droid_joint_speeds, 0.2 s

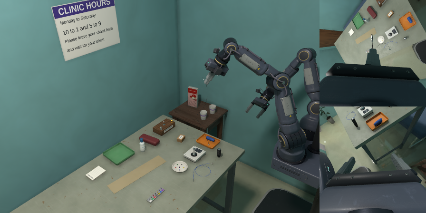R joints -10 27 -15 123 67 38 57, 419 -65 953, 22 72 -65, 89 -42 -16, 110. L joints -37 26 -92 35 22 98 103, 469 433 1380, 42 24 -87, -54 -71 -46, 0. Torso joints 519. Base. Camera -275 1505 1994, 62 -60 -50, -72 -69 -7

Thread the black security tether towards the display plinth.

[0.00, 0.00, 0.00, 0.00, 0.00, 0.00, 0.00, 0.00, 0.00, 0.00, 0.00, 0.00, 0.00, 0.00, 0.00, 1.00, 0.000, 0.016, -0.016, 0.01]
